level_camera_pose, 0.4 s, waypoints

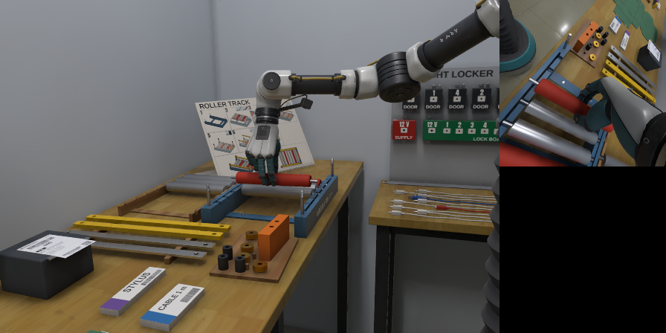R 48 282 1096, 11 96 27, -35 29 -89, 26, tips 15 27 124, 24 67 126, 7 68 125, -10 43 56, -22 42 51. Base. Camera 380, -1 22 97, 100 4 0
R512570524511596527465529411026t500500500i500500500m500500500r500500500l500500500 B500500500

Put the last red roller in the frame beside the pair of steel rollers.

R511572524511596527464529411010t503529489i497483495m499484494l501499501
